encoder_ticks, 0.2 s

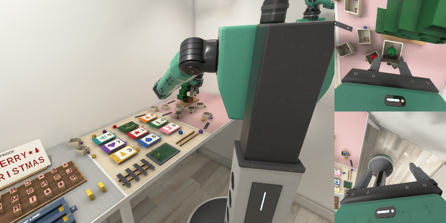R joints 129 58 -108 112 -65 98 -128, 492 -304 1244, 0 0 -100, 0 -100 0, 110. L joints 48 31 -47 85 38 -102 89, 674 285 891, 13 21 -97, 82 -57 -1, 47. Torso joints 698. Base. Camera -631 201 1366, 88 20 -43, 20 -98 -6
3519,2712,825,3322,1304,3160,593,110,2594,2405,1510,3016,2484,890,3057,47,698,0,0,2048

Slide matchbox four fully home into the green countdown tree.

3517,2713,824,3323,1302,3158,593,110,2603,2411,1513,2991,2499,904,3043,43,699,0,0,2048
